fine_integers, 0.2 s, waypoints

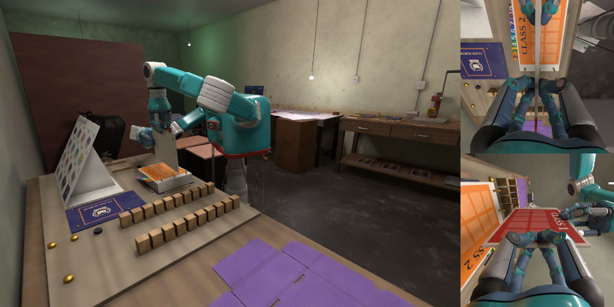R 444 171 177, -35 94 -3, 67 27 69, 5, tips 0 -8 123, 8 0 122, 0 10 123, -9 0 123. L 414 260 241, 0 -1 -100, -41 -91 0, 4, tips 0 8 122, 9 0 122, 0 -9 123, -8 0 123. Base. Camera 452 1148 410, -32 -90 -30, -94 34 -1
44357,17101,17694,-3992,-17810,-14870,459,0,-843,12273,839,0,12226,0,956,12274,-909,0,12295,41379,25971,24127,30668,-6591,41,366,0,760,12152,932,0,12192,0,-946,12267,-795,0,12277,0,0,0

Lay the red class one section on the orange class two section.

44352,17067,17690,-3986,-17812,-14869,0,0,1633,10419,-2334,0,9394,0,-2394,9329,2509,0,9275,41391,25980,24085,30690,-6579,38,0,0,-240,11502,-818,-50,10992,0,904,10917,1105,-50,10827,0,1,4
